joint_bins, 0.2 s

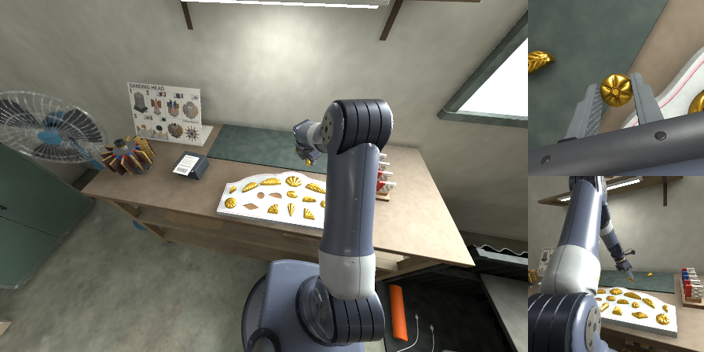R joints -14 48 75 -26 47 -105, 622 65 90, 27 -27 -93, -70 -71 0, 33. Torso joints 538. Base. Camera 15 168 707, 60 12 -79, 19 -98 0

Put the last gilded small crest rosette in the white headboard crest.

109 117 147 123 129 158 70 128 128 128 128
